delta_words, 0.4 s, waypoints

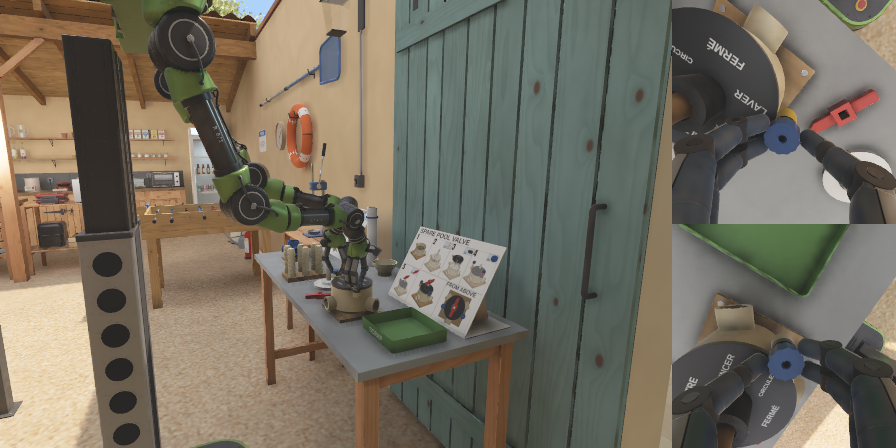R 65 398 1190, -5 100 -8, -54 -9 -84, 27, tips 0 -23 145, 12 21 147, -12 21 147. L -1 397 1339, 7 100 -5, -81 8 59, 26, tips 0 22 146, 12 -21 147, -12 -21 147. Base. Camera 1329, 0 17 99, 100 1 0

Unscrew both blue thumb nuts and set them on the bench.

R left 1 ccw 4 close 20t500517493i500486496m500487496 L down 1 ccw 7 close 19t500484494i500512497m500513497 B500500500
